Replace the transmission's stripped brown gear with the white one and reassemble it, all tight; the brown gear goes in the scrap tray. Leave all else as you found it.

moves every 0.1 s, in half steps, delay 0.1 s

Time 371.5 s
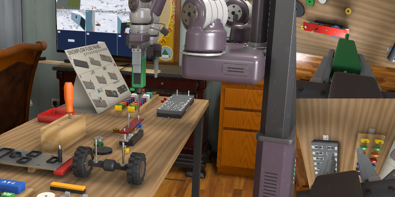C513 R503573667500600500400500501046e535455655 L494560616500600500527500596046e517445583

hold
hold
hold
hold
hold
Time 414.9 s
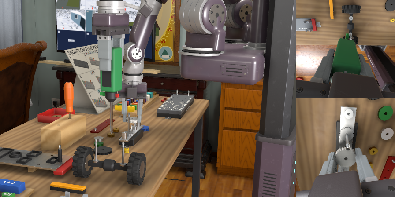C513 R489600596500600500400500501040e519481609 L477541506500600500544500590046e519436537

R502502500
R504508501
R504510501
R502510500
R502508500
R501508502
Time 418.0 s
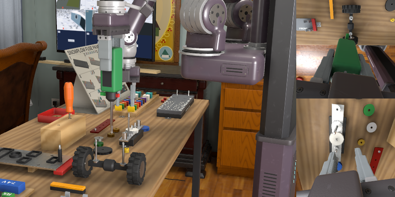C513 R481587600500600500400500500038e519473614 L477541506499600500544500590046e519436536

R460550523
R480556514
R494558507
R501556502
R502550500
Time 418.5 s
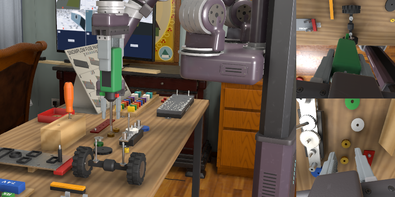C513 R470601606501600500400501500038e511489617 L477541506500600500544500590046e519436537

R502534500
R504514501
hold
hold
R502500500
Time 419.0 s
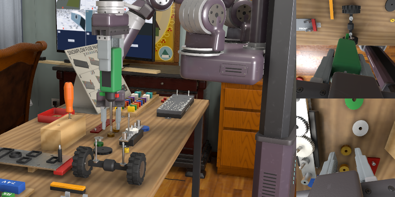C513 R470609606501600500400501500038e509495617 L477541506500600500544500590046e519436536

R502512500
R500526500
R500532500
R501528502
R503514503
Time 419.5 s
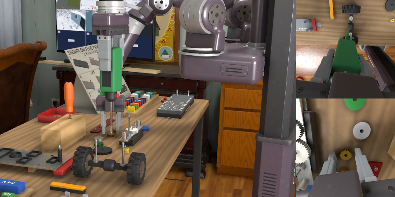C513 R470615605501600500400501500038e509500617 L477541506500600500544500590046e519436536

R504504501
hold
hold
R502498500500500500462
hold
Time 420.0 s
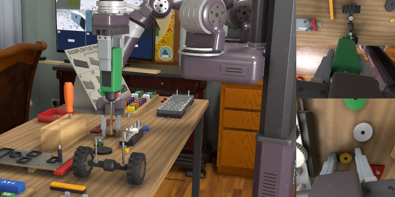C513 R470617606500600500400500500038e508502617 L477541506500600500544500590046e519436536

hold
hold
R504494501
R504476501
R502454500
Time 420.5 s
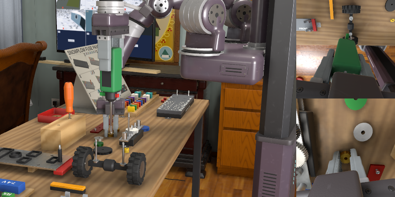C513 R470616606501600500400501500021e508502617 L477541506500600500544500590046e519436536

R504432501
R509418498
R525420489
R546434478
R567458468500500500500
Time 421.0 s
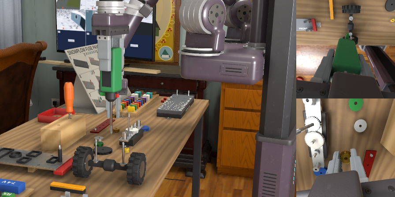C513 R474597604500600500400500500021e512485616 L477541506500600500544500590046e519436536

R576484464
R563510470
R544530479
R525530491
R509520498
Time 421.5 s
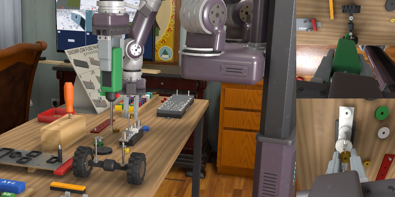C513 R489598596500600501400500500021e519478610 L477541506500600500544500590046e519436536

R502508500
hold
hold
hold
R504502501
R504506501
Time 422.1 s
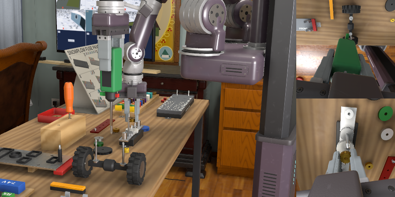C513 R489599596500600500400500500021e519480609 L477541506500600500544500590046e519436537

R501508502
R501510502
R502510500
R502508500
R502508500
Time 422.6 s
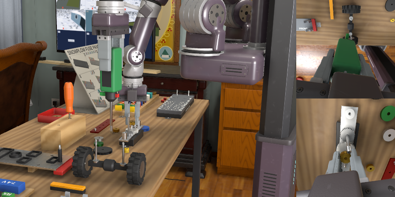C513 R489602596500600500400500500021e518483609 L477541506500600500544500590046e519436536

R504510501
R502510500
R501508502
R501508502
R504508501
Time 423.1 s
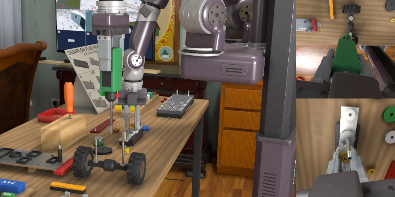C513 R489605596500600500400500500021e517485609 L477541506500600500544500590046e519436536

hold
hold
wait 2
R501498502500500500514
hold
R502498500
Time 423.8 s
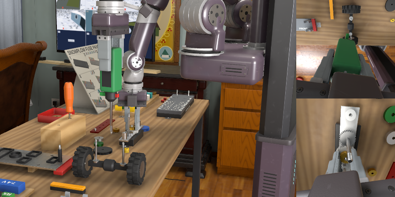C513 R489607596500600500400500500033e517486609 L477541506500600500544500590046e519436537

hold
R502490500
R502466500
R502440500
R503420503
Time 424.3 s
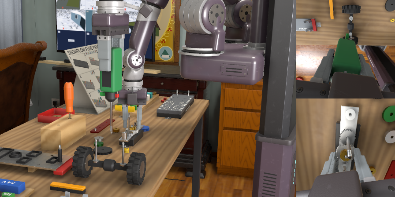C513 R489603596500600500400500500035e518484609 L477541506500600500544500590046e519436536

R505416512500500500506
R514436538
R520466564500500498508
R525496584
R527518595500502500510
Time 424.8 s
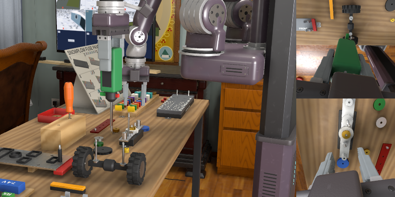C513 R492586606500600500400500500049e524467619 L477541506500600500544500590046e519436536

R529528597
R525534584
R519544560
R514552536
R508556518
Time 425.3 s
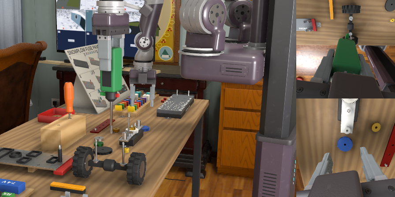C513 R497594625500600499400500501059e521471629 L477541506500600500544500590046e519436536

R503556507
R503552503
R503540503
R504518501
hold
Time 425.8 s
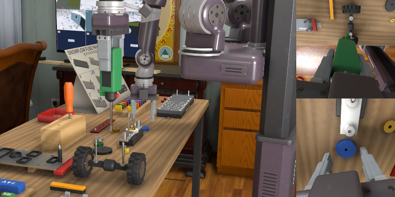C513 R498609628500600500400500501059e516484630 L477541506500600500544500590046e519436536

R502498500
hold
R502504500
R502518500
R502530500
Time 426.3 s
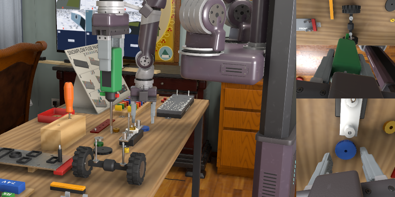C513 R498610627500600500400500501059e515485630 L477541506500600500544500590046e519436536

R500532500
R502524500
R504512501
hold
R502500500500500500460
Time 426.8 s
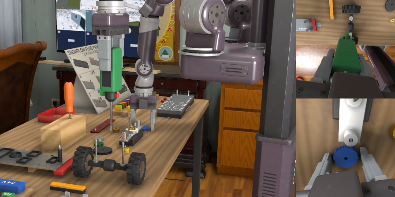C513 R498616627500600500400500501059e513491630 L477541506500600500544500590046e519436536

R502500500500500500460
R502500500500500502460
R502500500500500502490
R502492500500500500490
R502470500500500500490
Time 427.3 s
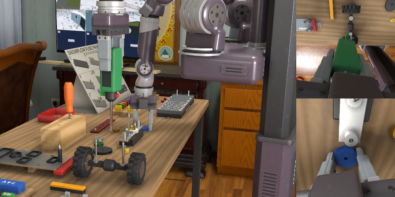C513 R498616627500600500400500501044e513491629 L477541506500600500544500590046e519436536

R502444500
R502422499
R499416487
R493426461
R486444437
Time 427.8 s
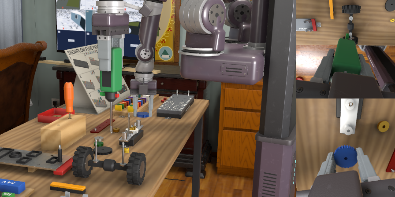C513 R498601626499600500400499501044e518477629 L477541506500600500544500590046e519436536

R478468419 L502496500
R476494418
R484520437
R491532459
R496526481
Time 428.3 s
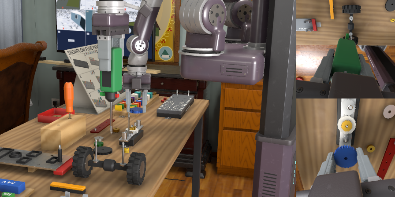C513 R492595607500600501400500501044e520475616 L477541506500600500544500590046e519436536

R501516496
hold
hold
hold
R502500500
R504506501
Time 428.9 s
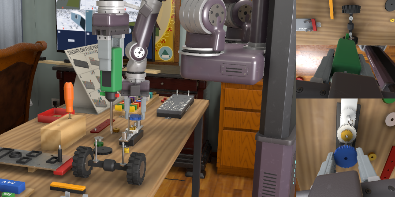C513 R491600605500600500400500501044e519479615 L477541506500600500544500590046e519436536

R504510501
R501510502
R501508502
R504508501
R504510501
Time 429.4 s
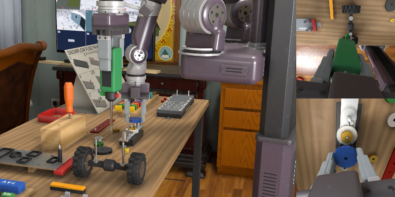C513 R491602605500600500400500501044e518481614 L477541506500600500544500590046e519436537

R502510500
R503512503
R503510503
R503510503
R503508503
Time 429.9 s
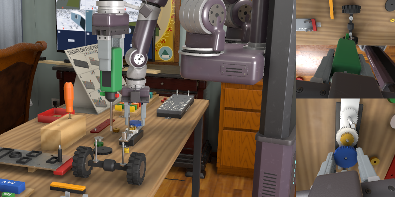C513 R491605604500600500400500501044e517484614 L477541506500600500544500590046e519436537

hold
hold
R503500503500500500515
hold
hold
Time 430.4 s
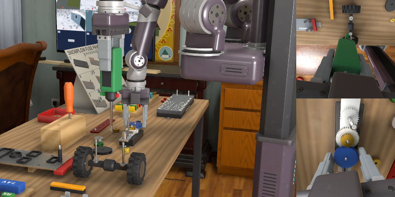C513 R492607605500600500400500501059e517485614 L477541506500600500544500590046e519436537

hold
R502494500
R502474500
R500454502
R486446517500504500500
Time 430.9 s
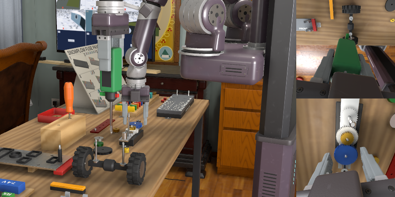C513 R491603605500600500400500501059e517483614 L477541506500600500544500590046e519436536

R467448535500508500497
R450466554500512500500
R435488569500516500497
R427498573500518500500
R429500574502518500500
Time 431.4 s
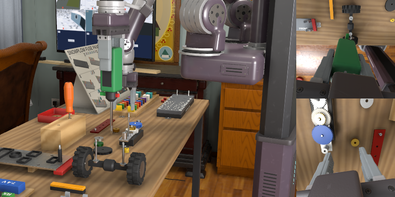C513 R478594618500600499401500512055e516477624 L477541506500600500544500590046e519436537

R431504574502518500500
R434510571502516500500
R451524552501512502500
R469540534501508502500
R486548517
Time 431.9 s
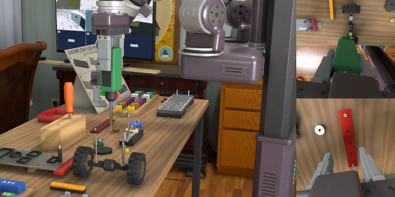C513 R461600636501600500404501526055e507490636 L477541506500600500544500590046e519436536

R497546505
R501528502
hold
R502500500
hold
R502500500
